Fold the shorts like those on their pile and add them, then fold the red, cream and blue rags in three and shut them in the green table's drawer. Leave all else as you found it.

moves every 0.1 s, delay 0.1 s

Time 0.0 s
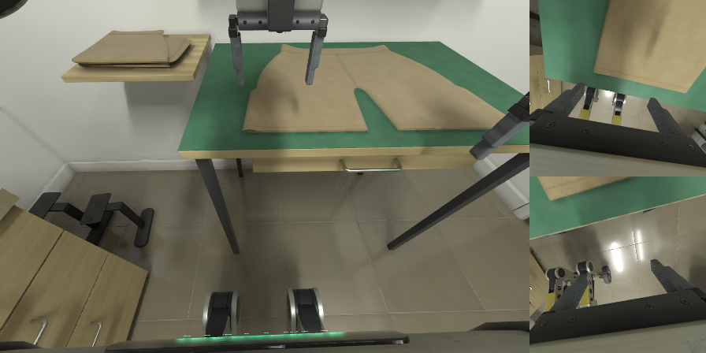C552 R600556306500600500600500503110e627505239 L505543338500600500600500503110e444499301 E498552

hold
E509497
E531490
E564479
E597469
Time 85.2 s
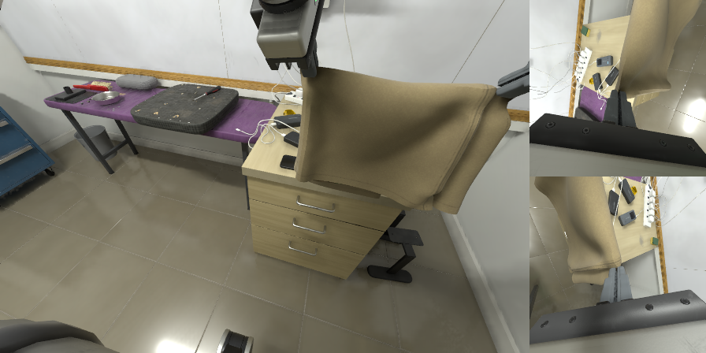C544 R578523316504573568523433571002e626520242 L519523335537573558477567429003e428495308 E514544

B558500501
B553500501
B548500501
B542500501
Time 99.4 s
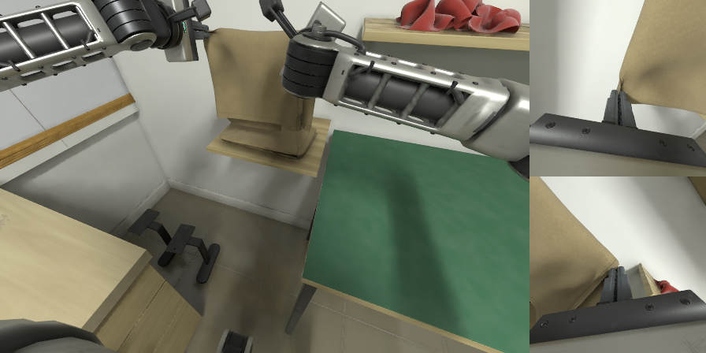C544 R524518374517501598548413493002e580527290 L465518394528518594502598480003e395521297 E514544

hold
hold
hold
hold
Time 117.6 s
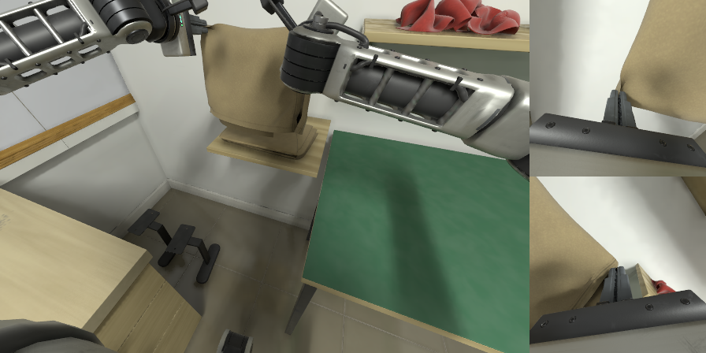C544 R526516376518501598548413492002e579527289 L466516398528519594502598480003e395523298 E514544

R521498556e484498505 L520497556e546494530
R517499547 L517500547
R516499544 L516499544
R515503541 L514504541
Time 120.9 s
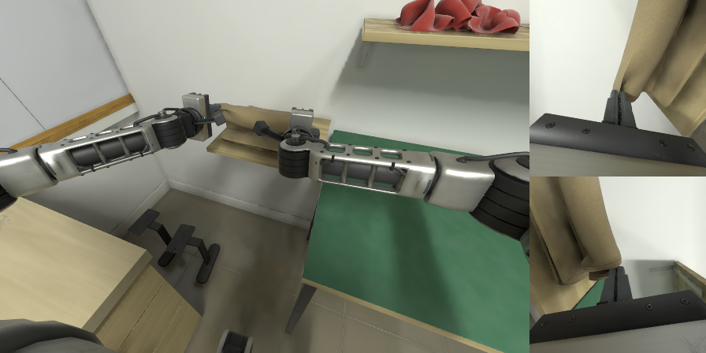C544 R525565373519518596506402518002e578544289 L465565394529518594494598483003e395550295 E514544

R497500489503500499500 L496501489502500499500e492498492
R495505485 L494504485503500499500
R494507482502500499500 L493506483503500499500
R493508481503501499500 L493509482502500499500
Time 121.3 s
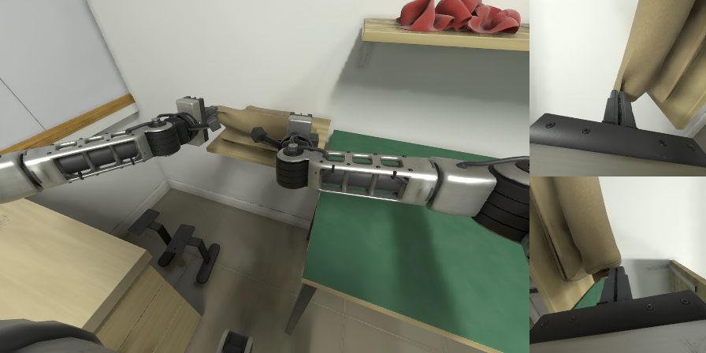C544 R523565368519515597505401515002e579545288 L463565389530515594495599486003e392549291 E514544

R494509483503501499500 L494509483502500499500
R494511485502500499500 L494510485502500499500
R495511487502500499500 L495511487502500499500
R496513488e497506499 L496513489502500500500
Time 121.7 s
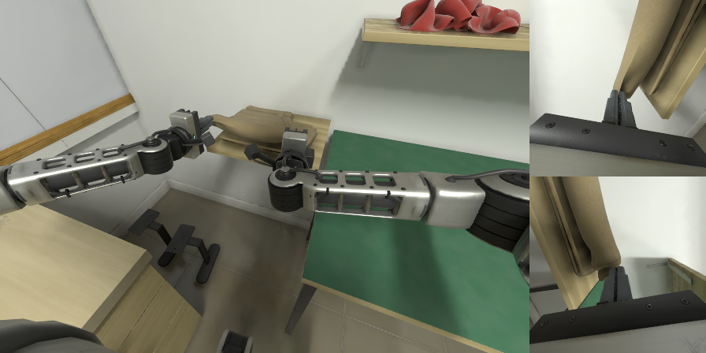C544 R521569361519512597504401511002e578549287 L460570382531512594497599489003e388550286 E514544

R496514489502500499500e497506499 L496514489502500500500
R497516489e496508499 L496515489502499499500
R497517490 L496517490502499499500
R497517491501500500500 L497517492
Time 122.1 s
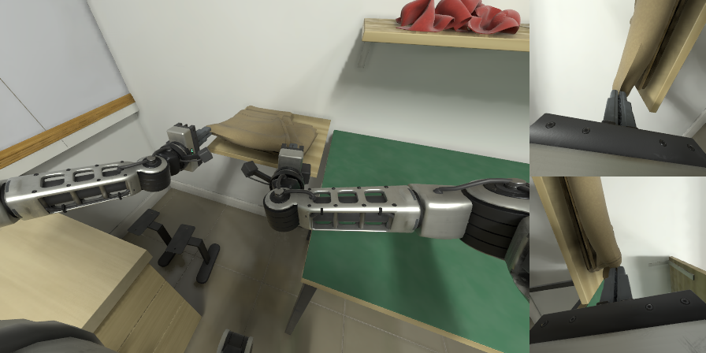C544 R519576356519509598503400509002e577552287 L459576377530509595498600491003e387552283 E514544

R498516493502500500500 L497516494501500500500
R498513495 L498513495501500500500
R499508497501501499500 L499510497
R500505498
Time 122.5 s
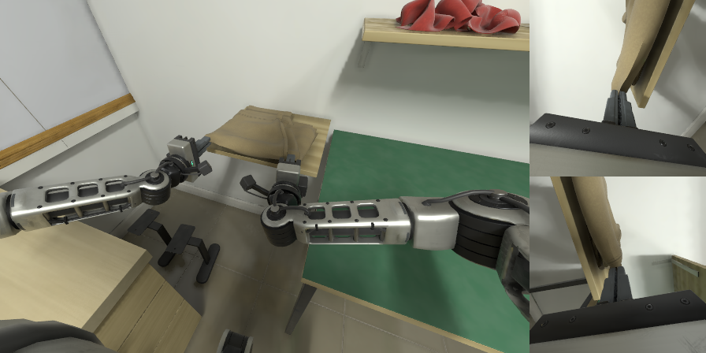C544 R518582353519507598503400507002e575556286 L458582375531507595498600493003e387555281 E514544

R500502499500500500500
hold
hold
hold
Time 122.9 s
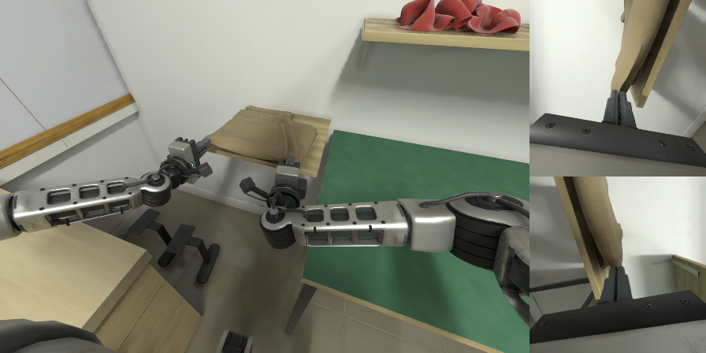C544 R518583353519507598502400507002e575557286 L458583375530507595498600493003e387555281 E514544

R500502499501500500517
R500504498501500499540
R498506495502500499540
R496507493502500500534
R492507490502499500500
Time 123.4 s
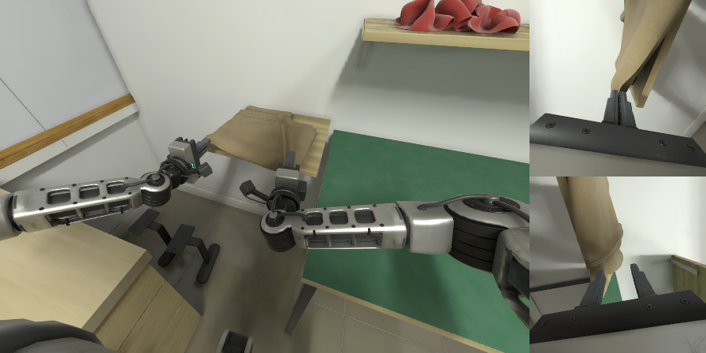C544 R518584352519505598501400505044e574558285 L458583375530507595498600493003e387555281 E514544

R489506490502498499510
R488504494502497499500
R489504499502498499505
R488504503501498500500
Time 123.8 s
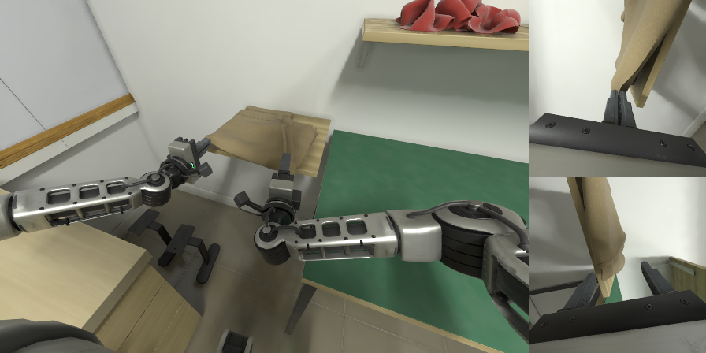C544 R514586349517502599501400502078e572561285 L458583375530507595498600493003e387555281 E514544

R487503505501498500505e488499503
R487502507
R487502507501499500500
R490502506500499500500
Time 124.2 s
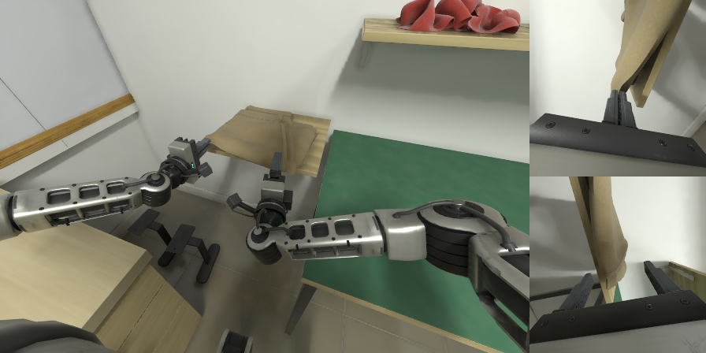C544 R508588351515500599500400500088e567561286 L458583375530507595498600493003e387555281 E514544

R493501505
R496500503500499500500
hold
hold
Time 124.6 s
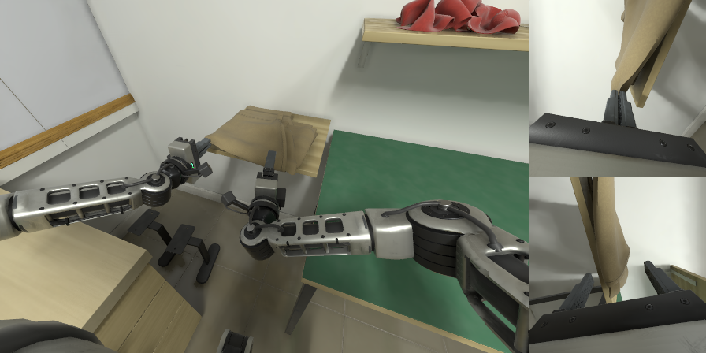C544 R505588353513500599500400500088e564562286 L458583375530507595498600493003e387555281 E514544

hold
R500500501
R501500503
R501500505
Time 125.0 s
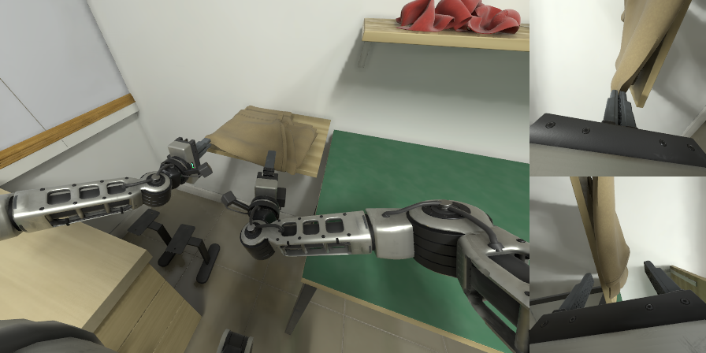C544 R505588353513500599500400500088e564562286 L458583375530507595498600493003e387555281 E514544

R501501506
R500501506
R500501506
R501500506500500499500
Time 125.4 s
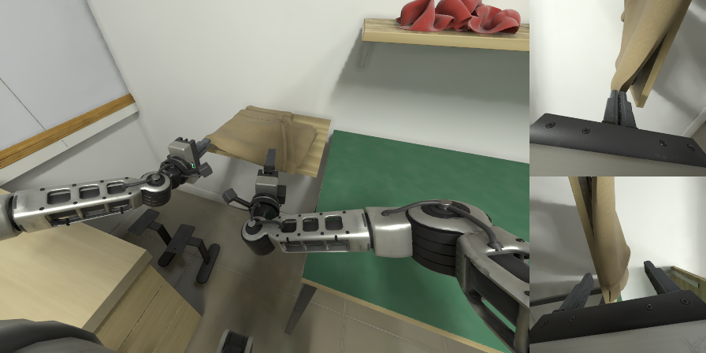C544 R505589355513500599500400500088e564562286 L458583375530507595498600493003e387555281 E514544

R501500505
R501500505
R501500506
R501500506
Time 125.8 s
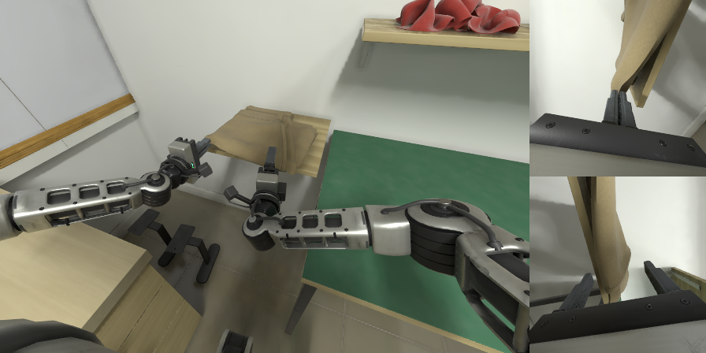C544 R506589358513500599499400500088e563562286 L458583375530507595498600493003e387555281 E514544

R501500506
R501500505
R501500506
R501500506
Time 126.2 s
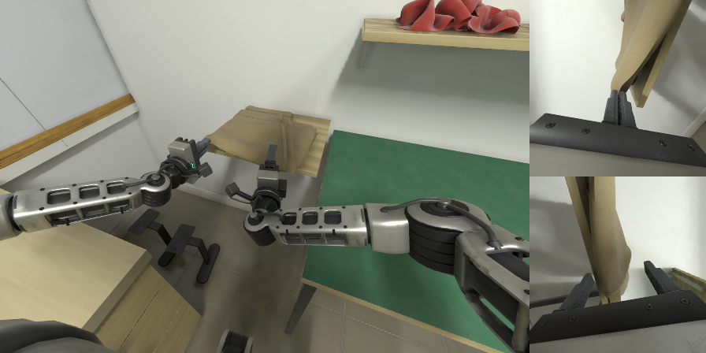C544 R506589360513500599499400500088e563561286 L458583375530507595498600493003e387555281 E514544

R501500506
R501500505
R501500505
R501499505500500500497
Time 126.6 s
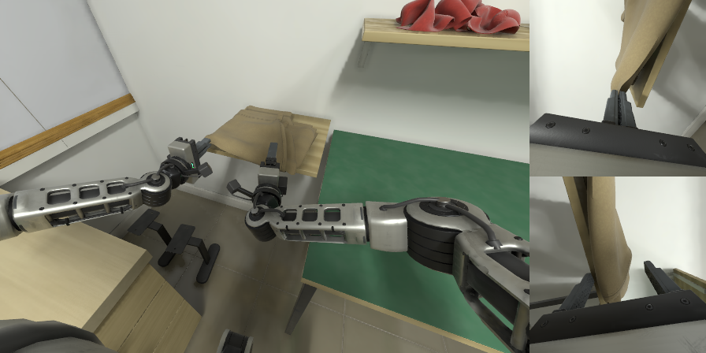C544 R507589363513500599499400500088e563561287 L458583375530507595498600493003e387555281 E514544

R501499506
R501499506
R501499506
R500498504500500500472
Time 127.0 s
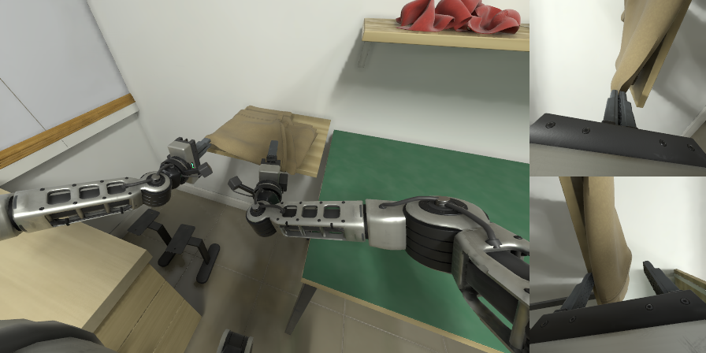C544 R507588365513500599499400500085e562561287 L458583375530507595498600493003e387555281 E514544

R500496503
R500495502e501494502
R500495502500500500478e501494502
R500495502e500496502
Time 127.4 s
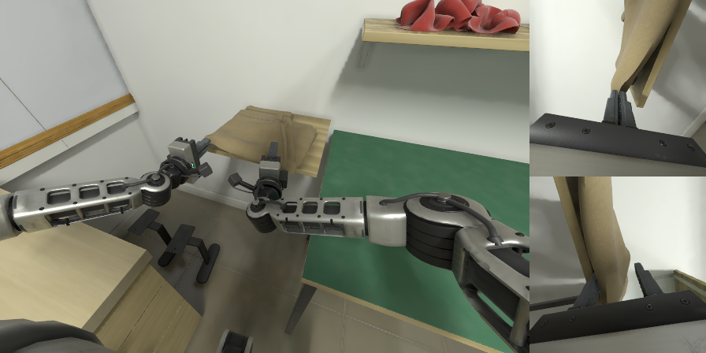C544 R507587367513500599499400500044e562560287 L458583375530507595498600493003e387555281 E514544

R501497504
R501498505
R502499506500500500464
R501499505
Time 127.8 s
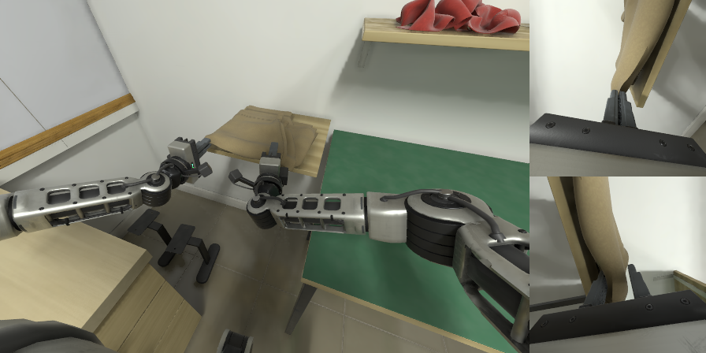C544 R508586368513500599499400500022e562558288 L458583375530507595498600493003e387555281 E514544

R501500505
R501500503
hold
hold
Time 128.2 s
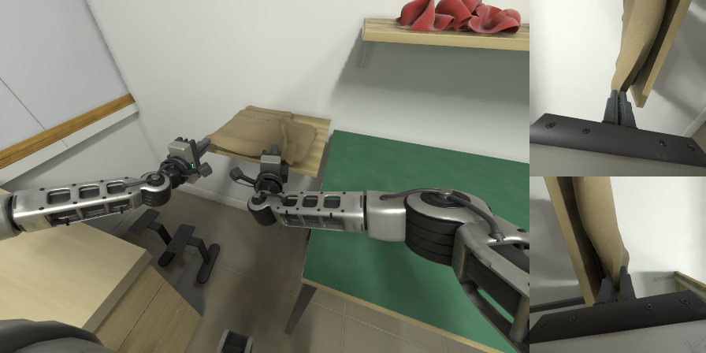C544 R508585370513500599500400500008e562558288 L458583375530507595498600493003e387555281 E514544

hold
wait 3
L500502498501500499516
L499504497502500499540
L498507495502499500532
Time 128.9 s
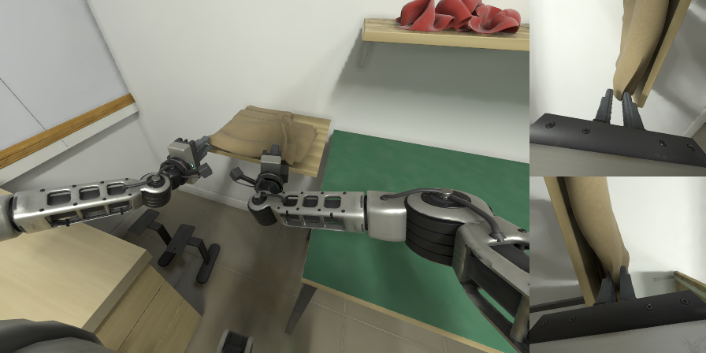C544 R508585370513500599500400500008e562558288 L458583374531506595498600494032e387556281 E514544

L498508492502498500530
L501508487502498499500
L503507486503498499511
L505506489503498499500
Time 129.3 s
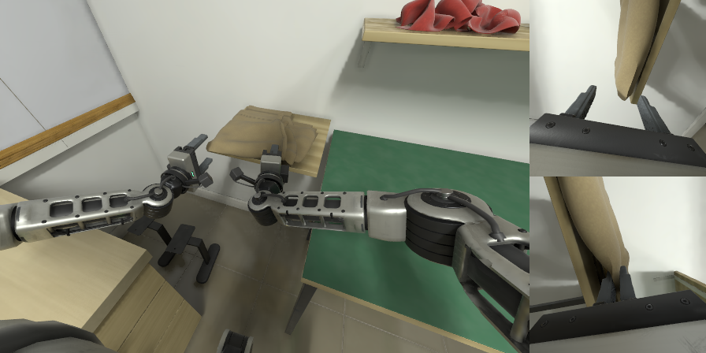C544 R508586370513500599499400500008e562558288 L457586370528503596499600497084e387557279 E514544

L508506493502497499504
L511505496
L513504497501498500500
L510503498
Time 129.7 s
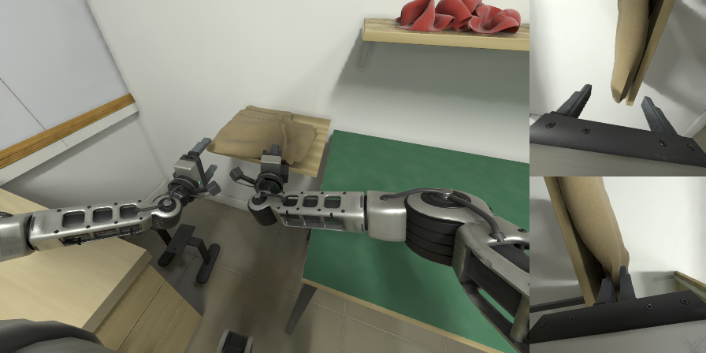C544 R508586370513500599499400500008e562558288 L461588367525500597500600500088e389562279 E514544

L508502499500499500500e506504505
hold
L502500500500500500503
hold
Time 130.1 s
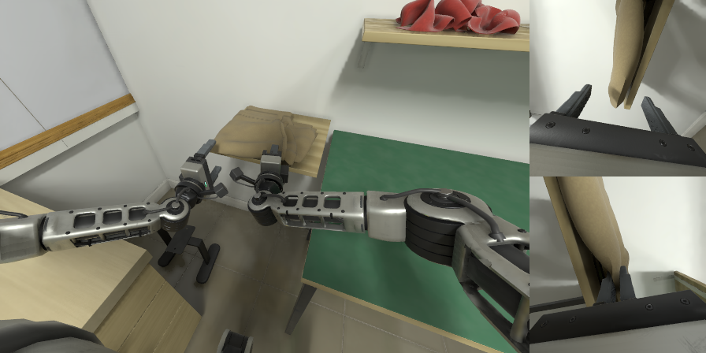C544 R508586370513500599499400500008e562558288 L464589367524500597500600500088e391564281 E514544

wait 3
L500500501
L500500503
L501499505500500500497
L501499506
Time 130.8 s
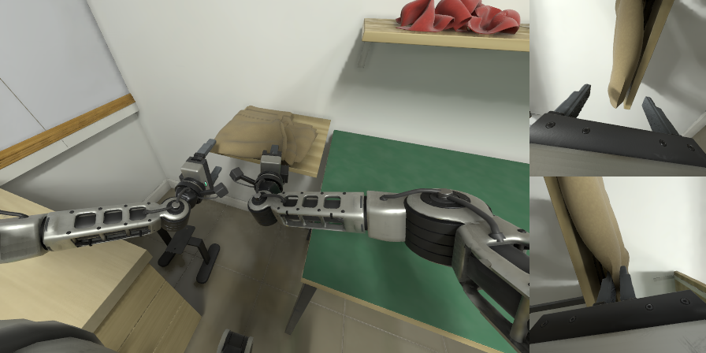C544 R508586370513500599499400500008e562558288 L464589367524500597500600500091e392564281 E514544

L501500506
L501500506
L502499505
L502499505
